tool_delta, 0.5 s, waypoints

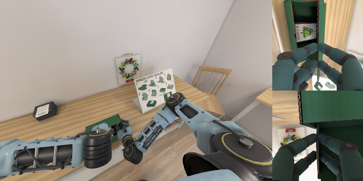R -99 548 318, -39 34 85, -92 -6 -40, 0, tips 18 -7 131, 19 6 131, -19 7 131, -19 -6 130. L -162 435 213, -29 77 57, -35 -64 68, 0, tips 19 7 130, 19 -6 130, -19 -6 130, -19 7 130. Base. Camera 1461, 0 64 77, 100 0 0

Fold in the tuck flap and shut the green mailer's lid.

R500500500500499500500t500520488i500470480m500471480r500526483 L504490516496500501501t500497499i500504498m500504498r500495498 B500500500
